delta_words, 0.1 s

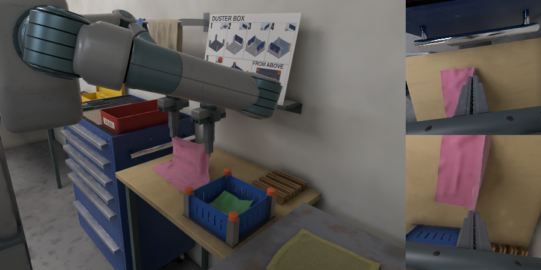R 26 445 1018, 1 100 1, 75 -2 67, 2. L -122 446 1184, -3 100 6, 74 -2 67, 2. Base. Camera 1428, 0 36 93, 100 -1 0

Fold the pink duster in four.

R left 11 down 8 near 10 tipaway 2 tipright 2 close 2 L left 10 down 8 near 9 tipaway 1 tipright 2 open 2 B500500500
